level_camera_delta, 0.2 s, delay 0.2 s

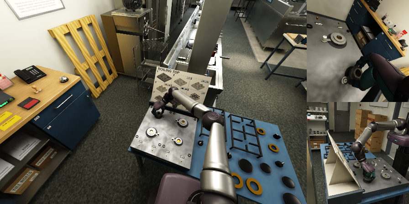R 41 792 570, 0 100 0, -96 0 -28, 38, tips 15 17 124, 24 69 125, 6 70 125, -10 42 56, -22 42 51. Base. Camera 884, 0 75 66, 100 0 0

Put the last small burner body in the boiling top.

R500511500500500500485t502526494i498488497m500487495r500500500l500500500
